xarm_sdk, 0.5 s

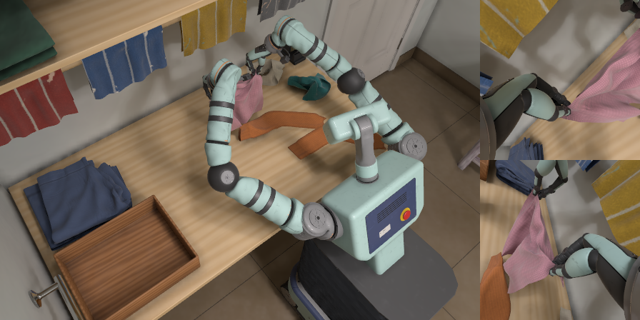R 665 55 1073, 0 0 -100, 71 70 0, 0, tips 11 32 106, 18 41 105, 2 43 106. L 663 236 1070, 0 0 -100, -100 0 0, 0, tips 12 -32 105, 19 -41 105, 4 -39 105. Base. Camera -118 731 2052, 44 -35 -83, -60 -80 2
right.set_servo_cartesian([665.4, 54.9, 1072.9, -179.8, 0.2, 134.5])
right.set_gripper_position(0)
right.move_thumb(11.3, 31.9, 105.7)
right.move_index(17.8, 41.0, 105.1)
right.move_middle(2.2, 43.1, 105.7)
left.set_servo_cartesian([663.2, 236.0, 1070.0, -180.0, 0.2, -90.2])
left.set_gripper_position(0)
left.move_thumb(12.0, -31.8, 104.8)
left.move_index(18.7, -41.0, 105.1)
left.move_middle(4.1, -39.3, 104.7)
base.move(0.0, 0.0, 0.0)

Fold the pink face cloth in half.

right.set_servo_cartesian([665.4, 54.7, 1072.8, -179.8, 0.2, 134.5])
right.move_thumb(17.9, 70.5, 83.0)
right.move_index(14.5, 17.5, 91.7)
right.move_middle(4.6, 30.8, 98.5)
left.set_servo_cartesian([665.5, 233.1, 1070.1, -180.0, 0.2, -90.2])
left.move_thumb(17.4, -66.4, 84.9)
left.move_index(13.6, -17.1, 90.2)
left.move_middle(4.1, -29.2, 98.4)
base.move(0.0, -0.2, 0.0)
